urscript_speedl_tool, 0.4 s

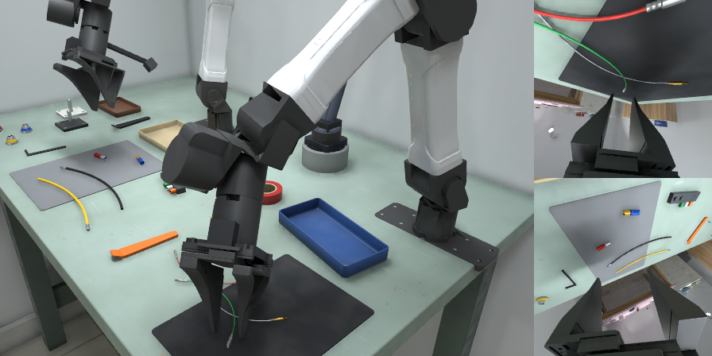R -349 317 942, -12 82 -55, 71 -32 -63, 75. L -44 415 407, -14 73 -67, 97 -4 -24, 31. Camera 1241, 0 47 89, 100 0 0

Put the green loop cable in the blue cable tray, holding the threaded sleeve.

speedl(in_tool([0.000, 0.000, 0.000, 0.00, 0.00, 0.00]), a=5) # right
rq_move(0) # right
speedl(in_tool([0.014, -0.006, 0.021, 0.02, -0.01, -0.01]), a=5) # left
rq_move(171) # left
